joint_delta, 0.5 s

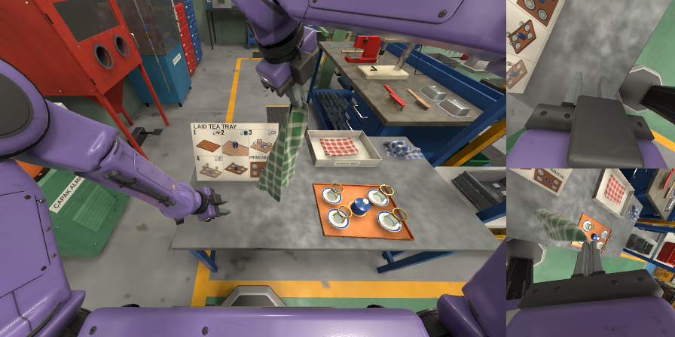R joints 154 11 59 83 78 124 -29, 483 -98 1356, 33 -42 -85, 50 -68 53, 2. L joints 147 2 11 135 -60 22 -17, 415 104 979, 33 -43 -84, -93 -32 -20, 31. Torso joints 829. Base. Head 0 50. Camera 127 -1 1541, 64 0 -77, 0 -100 0

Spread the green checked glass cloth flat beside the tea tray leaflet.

R466471459427525595619503 L414451488522578798337500 B500500500
